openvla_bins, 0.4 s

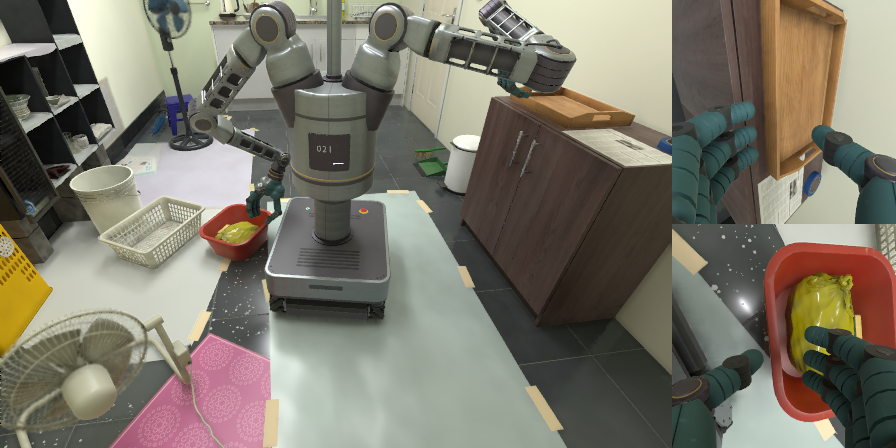R -406 -43 1872, -38 84 38, -85 -48 23, 57, tips 0 -45 232, 37 41 234, 0 41 234, -37 40 235. L 822 -602 1444, 70 53 49, 71 -63 -33, 79, tips 0 55 232, 37 -52 235, 0 -52 234, -37 -52 234. Camera 1287, 1 -81 -59

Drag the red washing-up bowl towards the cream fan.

121 149 135 128 128 128 59 128 129 128 128 127 128 128 127 128 128 127 128 128 128 128 128 128 128 100 128 128 128 128 128 128 128 128 128 128 128 128
